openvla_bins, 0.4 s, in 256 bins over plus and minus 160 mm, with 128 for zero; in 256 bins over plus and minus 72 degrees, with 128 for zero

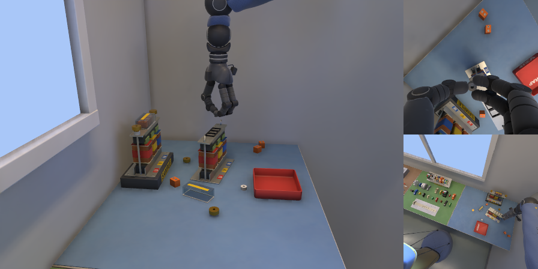R 55 -70 1103, 0 94 35, 62 27 -74, 5, tips 0 -15 158, 15 12 160, -15 13 160. Base. Camera 1322, -1 -94 -34

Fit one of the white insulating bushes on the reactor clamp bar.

135 135 121 128 129 128 4 128 128 128 128 128 128 128 128 128 128 128 128
